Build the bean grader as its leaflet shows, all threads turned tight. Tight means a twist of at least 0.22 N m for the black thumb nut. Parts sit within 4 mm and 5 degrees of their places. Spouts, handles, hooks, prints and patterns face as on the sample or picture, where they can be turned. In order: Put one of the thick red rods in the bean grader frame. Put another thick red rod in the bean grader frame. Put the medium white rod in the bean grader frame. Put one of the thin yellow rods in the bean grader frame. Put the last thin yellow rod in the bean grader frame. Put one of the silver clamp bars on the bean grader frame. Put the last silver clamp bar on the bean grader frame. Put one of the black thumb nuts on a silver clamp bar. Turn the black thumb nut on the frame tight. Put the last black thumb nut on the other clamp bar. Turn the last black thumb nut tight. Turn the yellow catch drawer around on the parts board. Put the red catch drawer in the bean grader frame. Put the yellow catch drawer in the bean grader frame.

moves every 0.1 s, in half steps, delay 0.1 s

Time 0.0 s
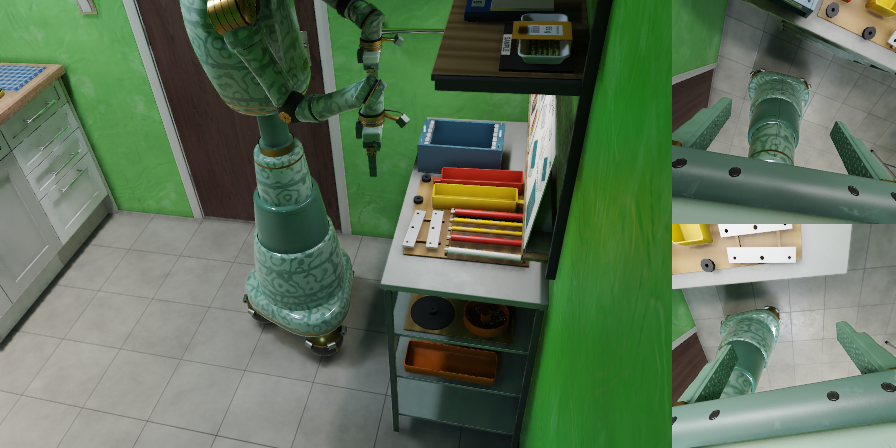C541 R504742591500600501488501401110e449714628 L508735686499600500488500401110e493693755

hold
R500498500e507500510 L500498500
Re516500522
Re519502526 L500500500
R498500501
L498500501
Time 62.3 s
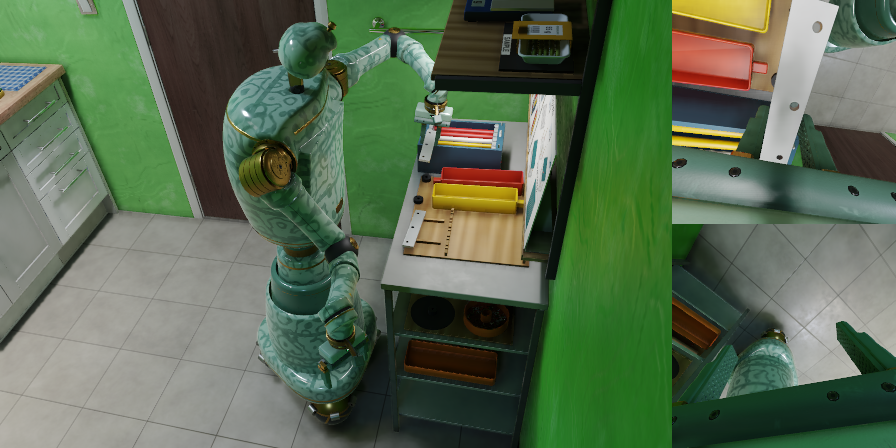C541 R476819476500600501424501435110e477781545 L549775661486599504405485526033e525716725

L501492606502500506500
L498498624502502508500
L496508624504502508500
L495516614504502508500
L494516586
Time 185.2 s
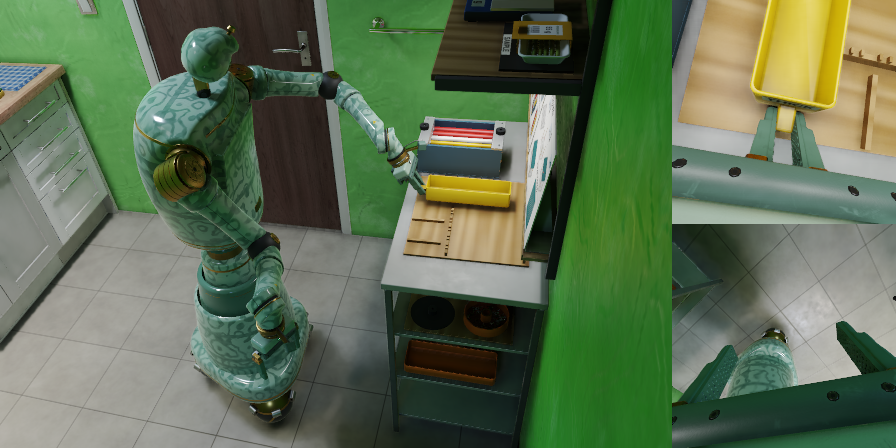C541 R433820487500600501435501424110e422781555 L537807640551585485472500404017e469736707

L389500573500508500500
L386502574500508500500
L386502574500510500500
L386502576500508500500e419474585
L386502574500508500500
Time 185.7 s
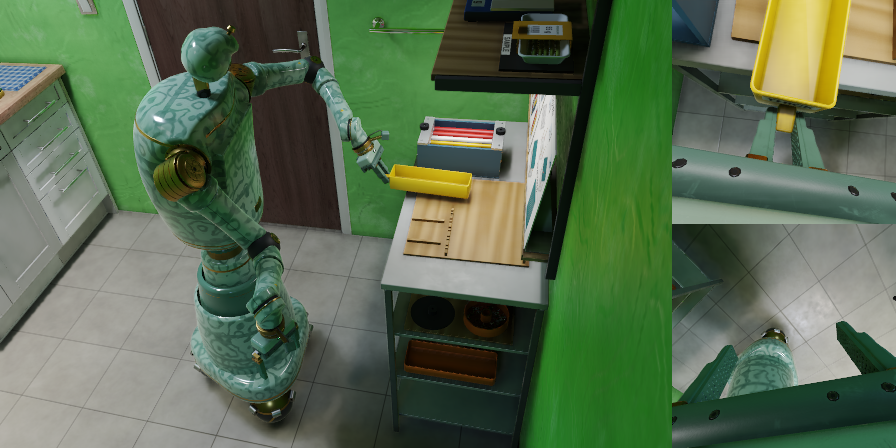C541 R433819487500600501435501424110e422781555 L506807661550584481464500407017e450733732

L388502574500508500500
L393506582500510500500
L397508589500510500500
L402510594500508500500
L414512598
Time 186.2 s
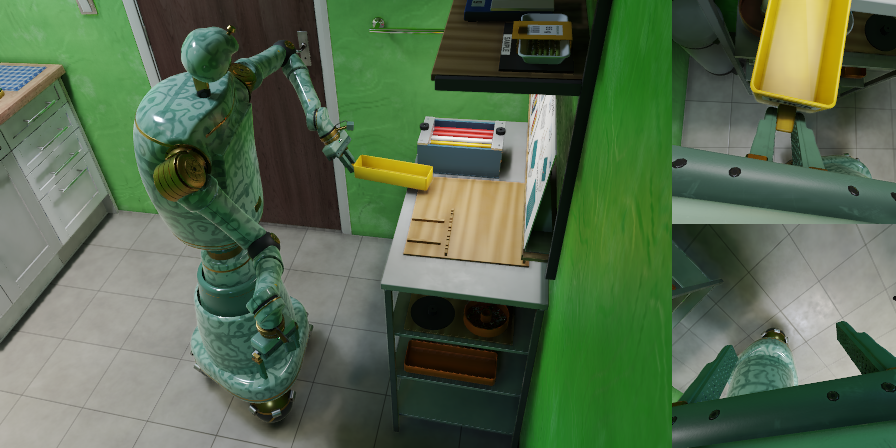C541 R433819487500600501435501424110e422781555 L479808682548584476456500410017e423722748

L450510602502490502500
L486510605502476502500
L509506584500474500500
L516504561498478498500
L512500531500488498500
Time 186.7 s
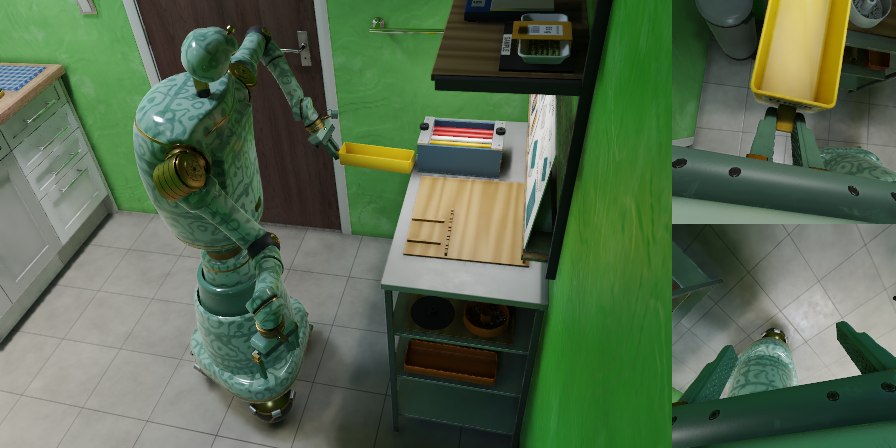C541 R433819487500600501435501424110e422781555 L474810705551585484470500404017e411713751

hold
hold
hold
L502498498
L507498497
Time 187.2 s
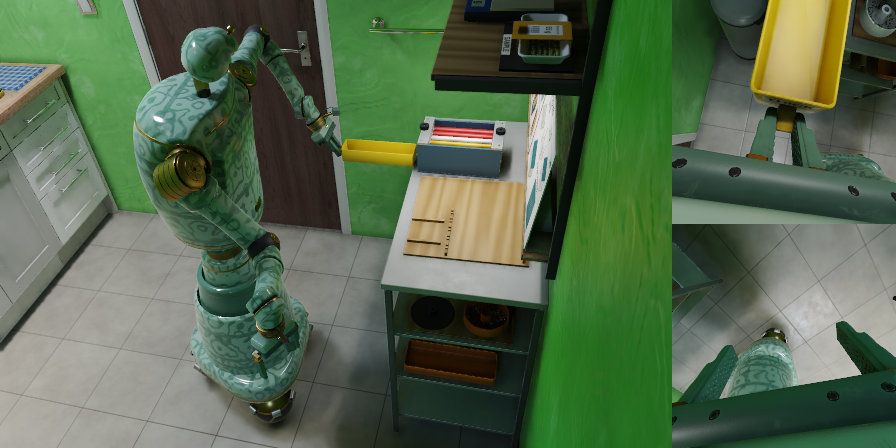C541 R433819487500600501435501424110e422781556 L474811706551585485472500404017e411713751

L511498498498500498500
L511498498
L511498496
L511498496500500498500
L511500498
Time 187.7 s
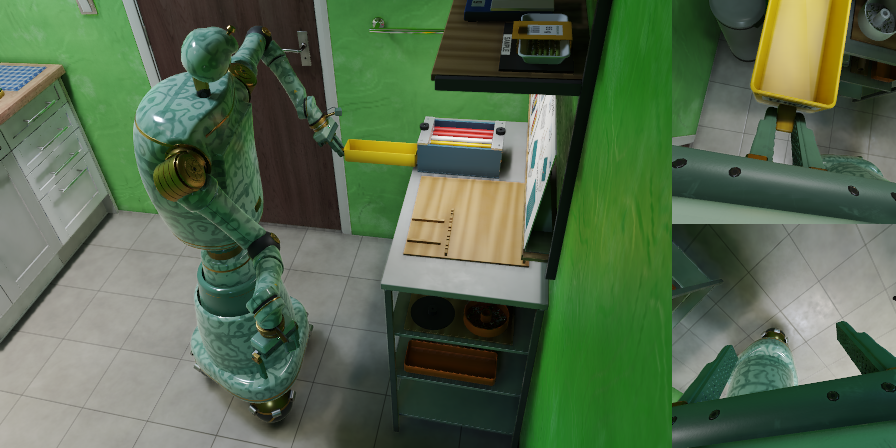C541 R433819487500600501435501424110e422781556 L477811705551584485472500404017e412714751

L511500498
L511498498
L511498498
L509498496
L506498493
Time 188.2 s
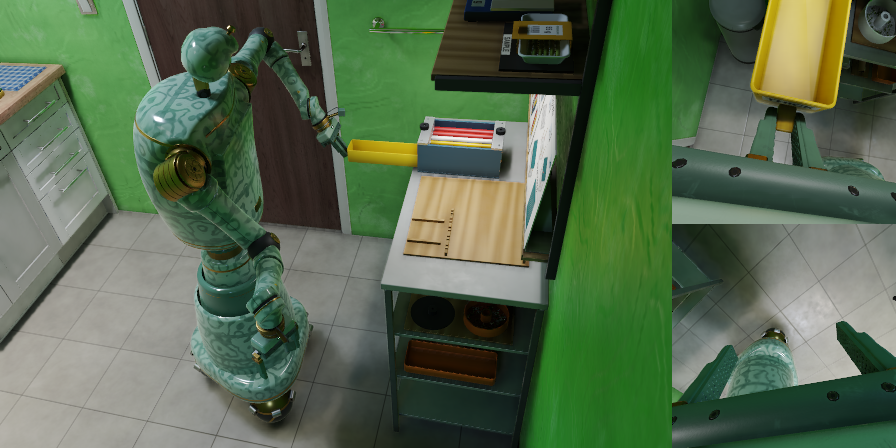C541 R433819487500600501435501424110e422781556 L480811705551584485472500404017e414716750

L502498490
L501498488
L502498488500502498500
L504498491
L506498493
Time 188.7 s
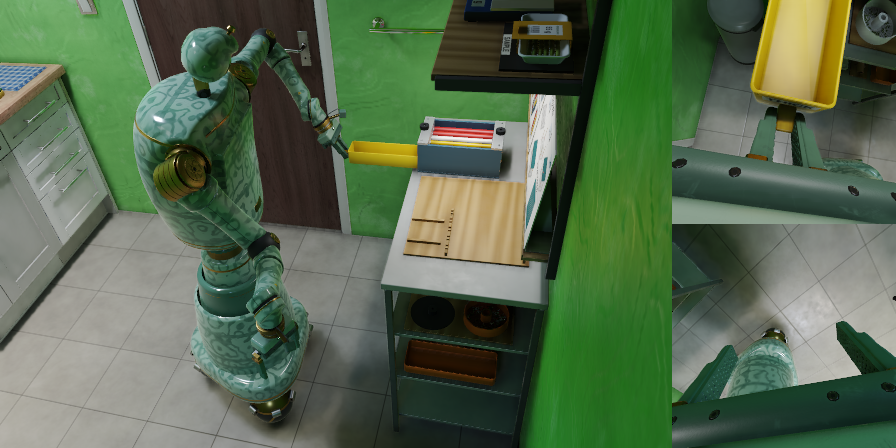C541 R433819487500600501435501424110e422781556 L481811702552584486472501404017e416717750

L508498493
L509498496
L509498496
L507498495
hold
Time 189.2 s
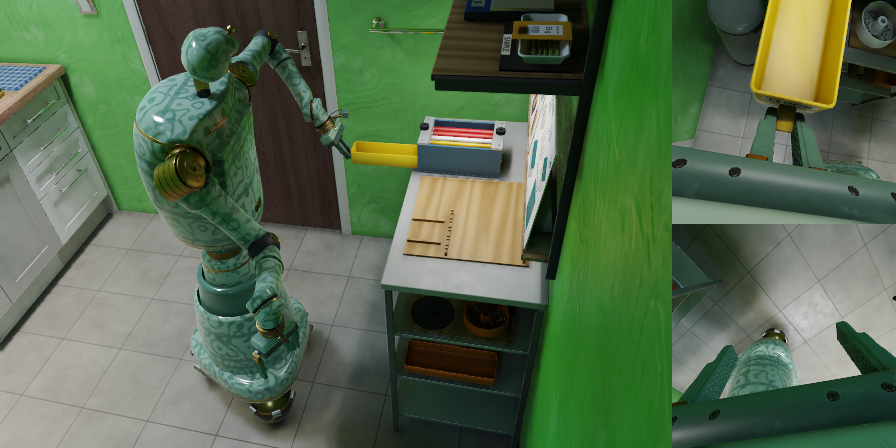C541 R433819487500600501435501424110e422781556 L483811701552584486473501404017e417718750

hold
hold
L519498496
L540498492
L566500487
L581500482
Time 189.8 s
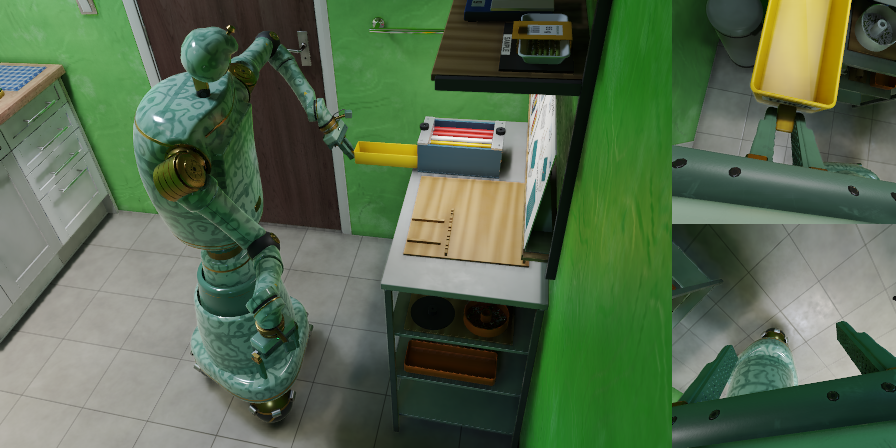C541 R433819487500600501435501424110e422781555 L488811700552584485472500404017e422721749

L595496477
L600496474e567528471
L600496472e573524464
L600496472e574518460
L598496472
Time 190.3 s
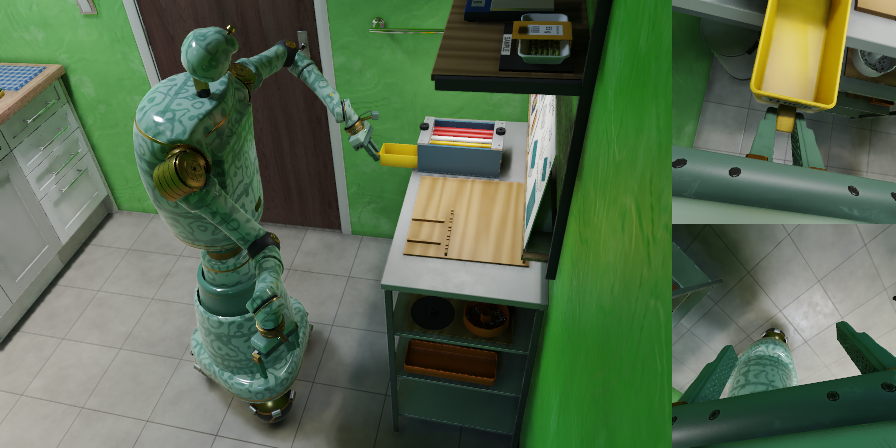C541 R433819487500600501435500424110e422781556 L513812694551584485471500404017e440728741

L598496472498500498500
L592496472
L581496476
L563496483
L543498489
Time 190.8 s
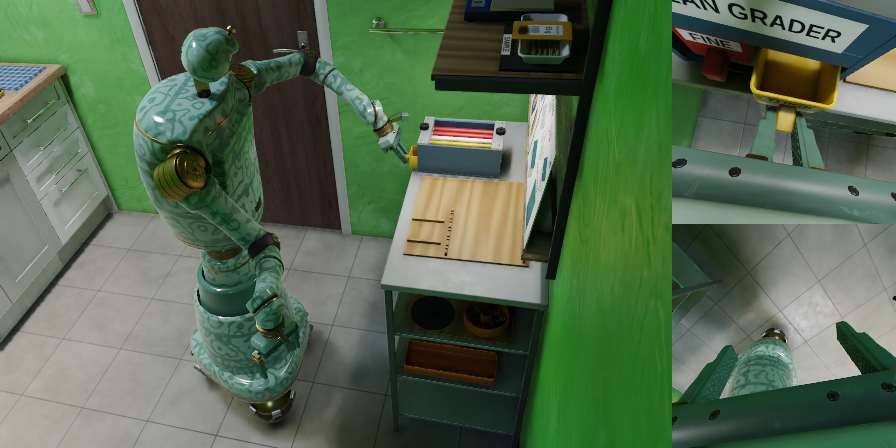C541 R433819487500600501435500424110e422781555 L537811687552584485471500404017e455731728

L522498494
hold
L500498500
hold
hold
L502498498
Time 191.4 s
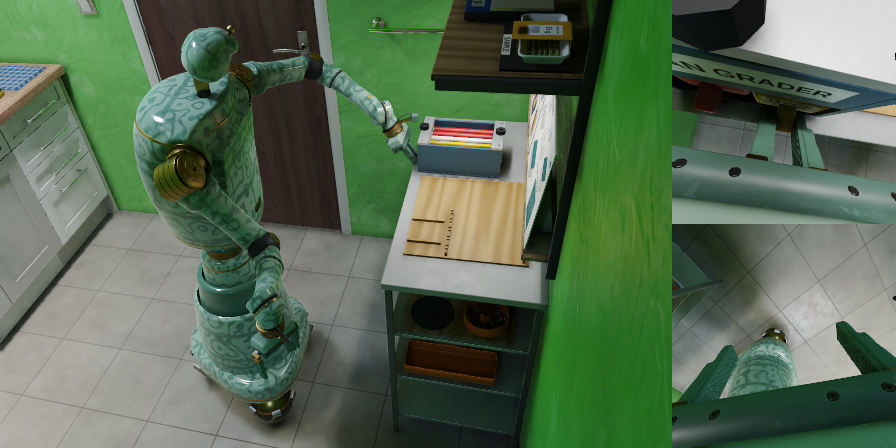C541 R433819487500600501435501424110e422781555 L541812686552584485471500404017e457732726

L507500497
L511500496
L511500498
L509498498
L513498497
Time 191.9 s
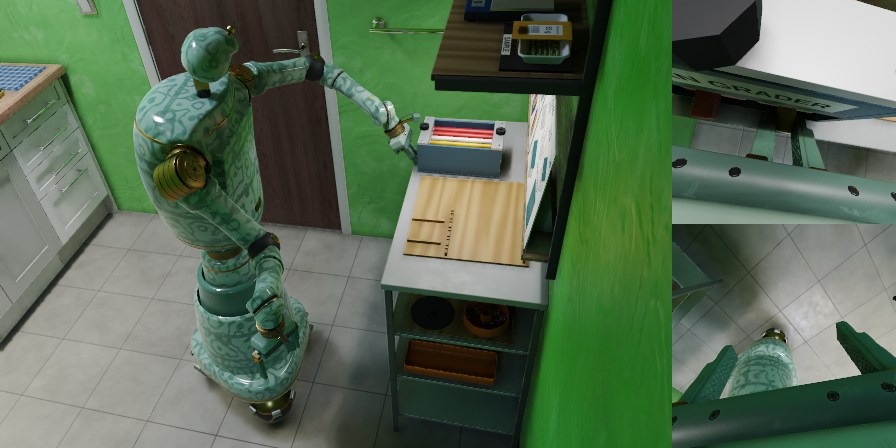C541 R433819487500600501435501424110e422781556 L543812686552584485471500404017e458732725

L500500500
hold
L500500500
hold
hold
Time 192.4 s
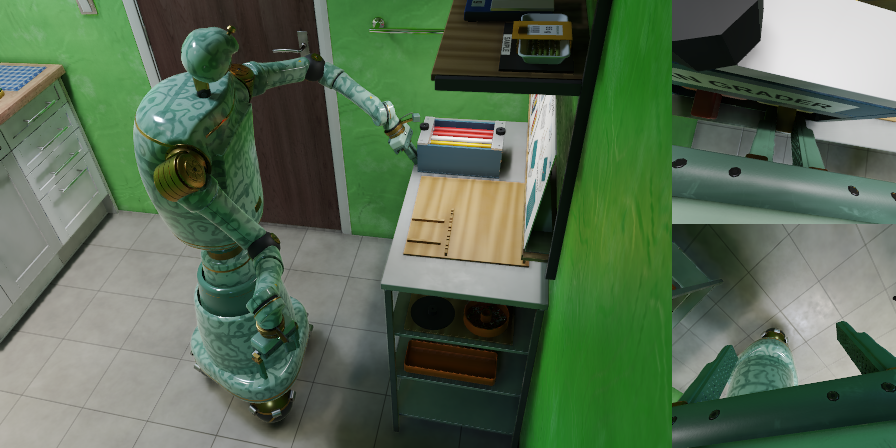C541 R433819487500600501435501424110e422781555 L543812686552584485472500404017e458732725

hold
L500498500
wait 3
L500500500500500500515
hold
hold
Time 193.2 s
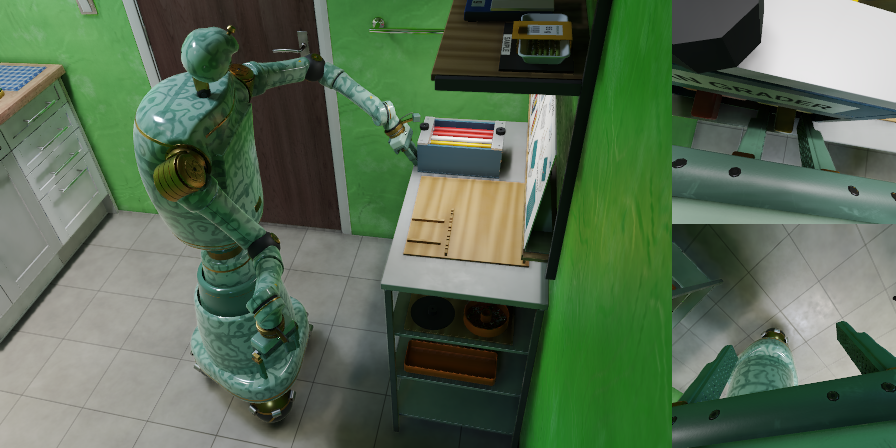C541 R433819487500600501435501424110e422781555 L543812686552584485472500404032e458732725

L485494503
L467488509
L441476518
L415464527
L402456530
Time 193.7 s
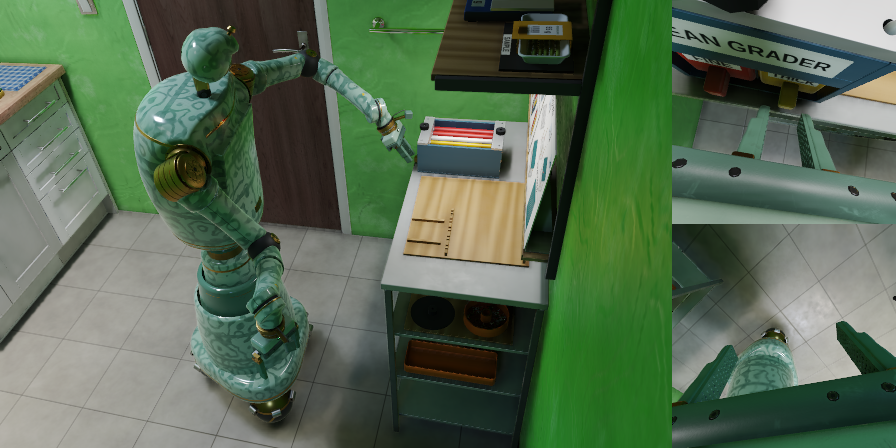C541 R433819487500600501435501424110e422781555 L532807689552584485472500404032e450729734

L398452529
L415458523
L437470517
L465484509
hold
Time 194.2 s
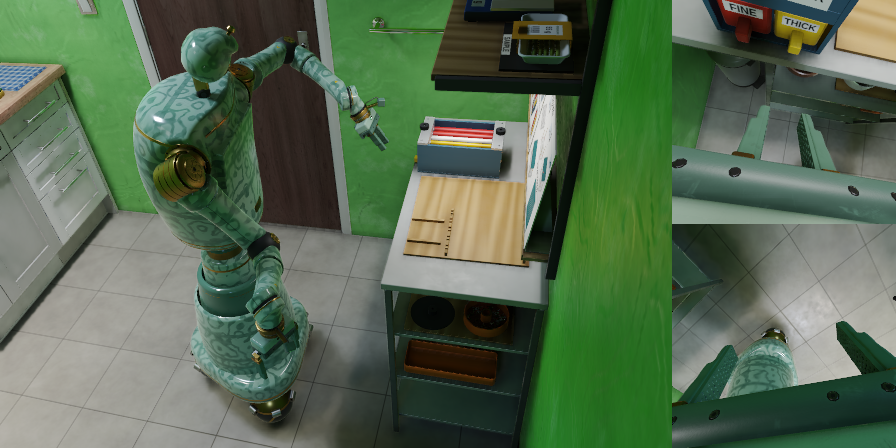C541 R433819487500600501435501424110e422781555 L513798694552584485472500404032e434723744

hold
hold
hold
hold
hold
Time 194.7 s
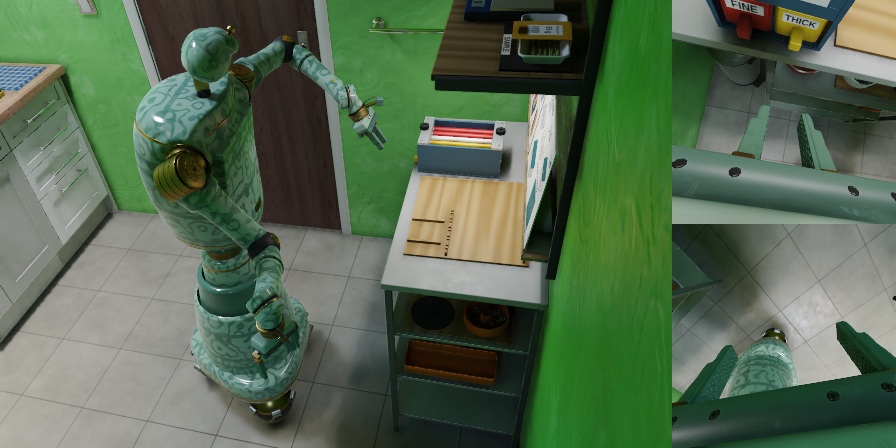C541 R433819487500600501435501424110e422781555 L513798694552584485471500404032e433722744

hold
hold
hold
hold
hold
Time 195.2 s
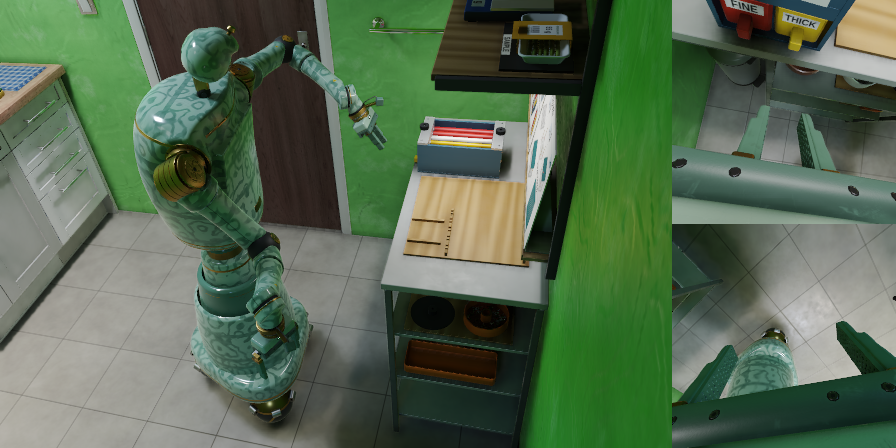C541 R433819487500600501435501424110e422781555 L513798694552584485471500404032e433722744

done
